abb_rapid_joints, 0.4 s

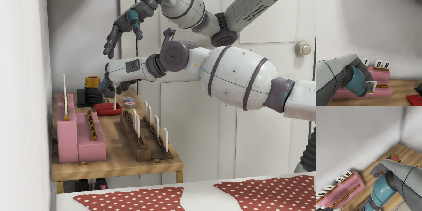R joints 44 44 -29 120 44 -81 107, 676 -154 261, 20 73 -65, 70 -57 -43, 119, tips 21 -14 152, 30 130 154, 6 130 155. L joints 32 35 -27 109 38 -44 59, 720 101 163, 21 -71 -67, -98 -18 -12, 0, tips 22 -47 153, 30 -67 155, 6 -68 155. Torso joints 538. Base. Camera 791 1537 482, -13 -96 -25, -99 14 -1
T_ROB_R: MoveAbsJ [44.3,43.5,-28.6,120.5,44.1,-81.2,107.2], vmax, fine, tool0;
T_ROB_R: g_MoveTo 119.0;
T_ROB_R: Set_thumb [21.3,-13.6,151.9];
T_ROB_R: Set_index [29.9,129.6,153.6];
T_ROB_R: Set_middle [5.7,130.3,154.5];
T_ROB_L: MoveAbsJ [32.5,35.0,-26.7,108.7,38.2,-44.2,59.0], vmax, fine, tool0;
T_ROB_L: g_MoveTo 0.1;
T_ROB_L: Set_thumb [21.7,-46.7,152.9];
T_ROB_L: Set_index [29.5,-66.9,154.6];
T_ROB_L: Set_middle [5.9,-67.6,154.6];
Set_torso [537.6];
Set_base [0.0,0.0,0.0];

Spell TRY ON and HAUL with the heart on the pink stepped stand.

T_ROB_R: MoveAbsJ [44.2,43.6,-28.6,120.3,44.2,-81.1,107.1], vmax, fine, tool0;
T_ROB_R: Set_thumb [21.2,-13.5,151.9];
T_ROB_R: Set_index [30.0,129.5,153.6];
T_ROB_L: MoveAbsJ [36.1,42.4,-28.8,98.7,54.8,-34.1,46.7], vmax, fine, tool0;
T_ROB_L: g_MoveTo 0.0;
T_ROB_L: Set_thumb [22.5,-60.2,148.1];
T_ROB_L: Set_index [29.2,-58.2,151.5];
T_ROB_L: Set_middle [6.2,-62.8,152.6];
Set_base [0.0,-0.1,0.0];
